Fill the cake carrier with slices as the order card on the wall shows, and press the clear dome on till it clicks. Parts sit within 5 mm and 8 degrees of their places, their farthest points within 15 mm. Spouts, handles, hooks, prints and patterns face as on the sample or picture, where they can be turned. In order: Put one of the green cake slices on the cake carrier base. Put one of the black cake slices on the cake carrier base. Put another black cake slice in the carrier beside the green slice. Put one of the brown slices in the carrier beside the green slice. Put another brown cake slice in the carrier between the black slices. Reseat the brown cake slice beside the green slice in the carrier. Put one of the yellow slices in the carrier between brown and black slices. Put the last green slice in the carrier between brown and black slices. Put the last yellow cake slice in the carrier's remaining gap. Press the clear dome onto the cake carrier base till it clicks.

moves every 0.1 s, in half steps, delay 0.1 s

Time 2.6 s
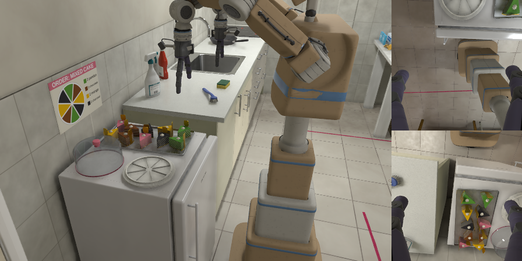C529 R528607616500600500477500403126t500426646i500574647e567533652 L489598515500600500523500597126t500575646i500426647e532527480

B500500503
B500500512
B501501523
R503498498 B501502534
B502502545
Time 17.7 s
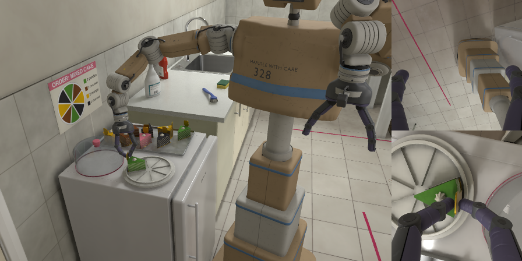C529 R426686537511596473402515511006t500488646i500511646e454587585 L584598415500600500415500553126t500575646i500426647e631527444

R508446511498494501500
R519434531496484501500
R534440559494470502500t500499500
R549454585488454504500i500501500
R559468605485442506500
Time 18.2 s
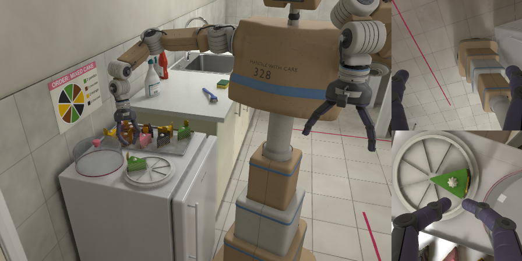C529 R431673548514595471401512490013t500484646i500515646e457578600 L584598415500600500415500553126t500575646i500426647e631527444

R563480612483440507500
R562488613481438508500e543470572
R562496613479436508500e541474562
R558502615477434509500e538478547
R551508616475436510500
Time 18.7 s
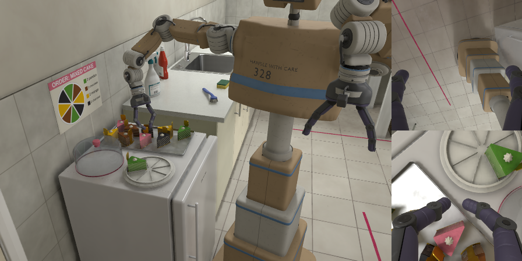C529 R445670573524591466417501444014t500484646i500515646e467571617 L584598415500600500415500553126t500575646i500426647e631527444

R551516616474436511500
R556526602475442513500
R556534580479452512500
R543538555486468507500
R524530527493482505500
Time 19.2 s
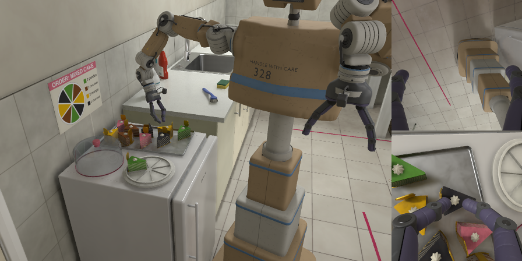C529 R458677598533586461454479414014t500484646i500515646e472568622 L584598415500600500415500553126t500575646i500426647e631527444

R510514510497492502500
hold
hold
hold
R503510501
R503522501503502501500
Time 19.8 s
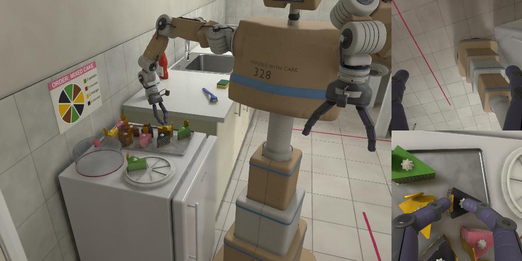C529 R460680601534586461459476412014t500484646i500515646e471570621 L584598415500600500415500553126t500575646i500426647e631527444

R503532501
R503534501t500505500i500496500
R504528499
R503518501t500505500i500496500
Rt500505500i500496500
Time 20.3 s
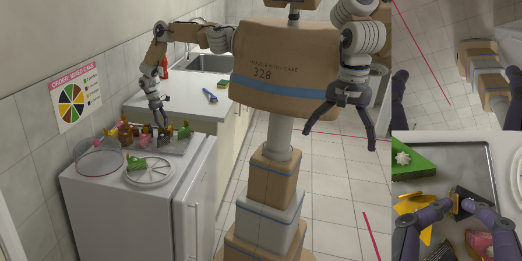C529 R460689601534586462458477412007t500488646i500512646e467576617 L584598415500600500415500553126t500575646i500426647e631527444

Rt500505500i500496500
Rt500505500i500496500
Rt500501500i500498500
Rt500503498i500495498
Rt500506497i500490496
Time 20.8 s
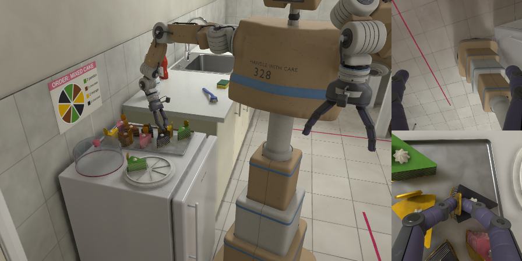C529 R460689601534586462458477412000t500493647i500510647e467576617 L584598415500600500415500553126t500575646i500426647e631527444

R504494499t500508496i500487494
R504476499
R503458493500502500500t500509496i500488494
R495452465500510500500
R489458432500518500500
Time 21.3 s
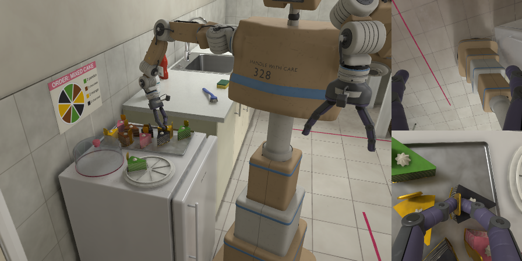C529 R460684599533586462457477412000t500494646i500508646e470572620 L584598415500600500415500553126t500575646i500426647e631527444

R490474402498526501500
R494488383497530499500
R504496376497530499500
R514496373498530501500
R529496380498530501500
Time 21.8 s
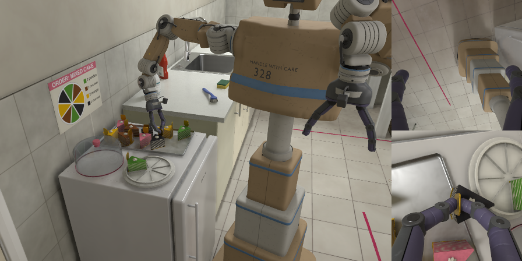C529 R458681572523586455438477425000t500494646i500508646e470572621 L584598415500600500415500553126t500575646i500426647e631527444

R540496389498528501500
R537494413498522501500
R528494442500516500500
R515496470499510498500
hold
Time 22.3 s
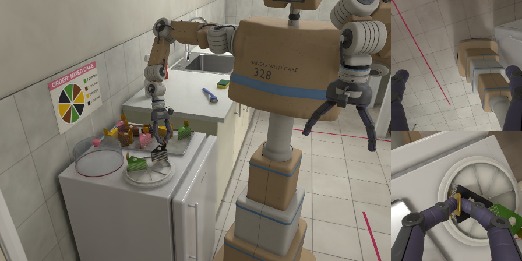C529 R465680550514586451425477438000t500494646i500508646e467575617 L584598415500600500415500553126t500575646i500426647e631527444

hold
hold
R503496501
hold
hold
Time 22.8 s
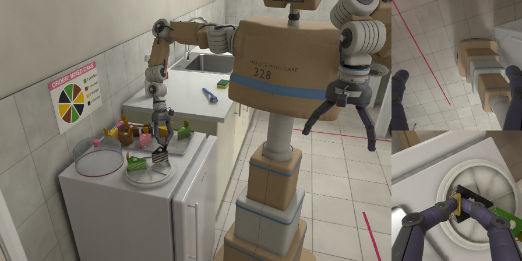C529 R465680549513586451424477439000t500494646i500508646e467575616 L584598415500600500415500553126t500575646i500426647e631527444

R502498499
hold
hold
hold
R504514502501502502500
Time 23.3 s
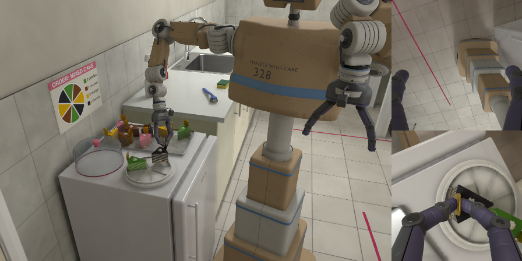C529 R465680548514586450424477439000t500494646i500508646e466575616 L584598415500600500415500553126t500575646i500426647e631527444

R504528502503502501500
R504528502
R503516501
R503506501500502500500
R504502499
